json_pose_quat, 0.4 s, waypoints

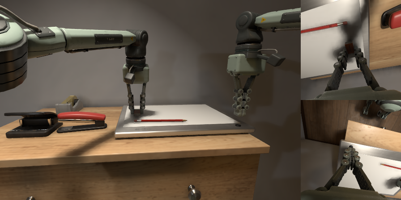R 580 -320 71, 0 0 -100, 0 100 0, 0. L 717 -11 48, 26 -1 -97, 2 100 0, 21. Camera 161 -9 196, 97 -9 -21, -9 -100 0
{"right": {"position": [0.580, -0.320, 0.071], "rotation": [0.001, -0.001, -1.000, -0.001], "gripper": 0.000}, "left": {"position": [0.717, -0.011, 0.048], "rotation": [0.130, 0.011, 0.991, -0.002], "gripper": 0.021}}

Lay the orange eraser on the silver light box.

{"right": {"position": [0.579, -0.320, 0.071], "rotation": [-0.001, 0.000, -1.000, 0.000]}, "left": {"position": [0.717, -0.011, 0.045], "rotation": [0.131, 0.011, 0.991, -0.002], "gripper": 0.035}}
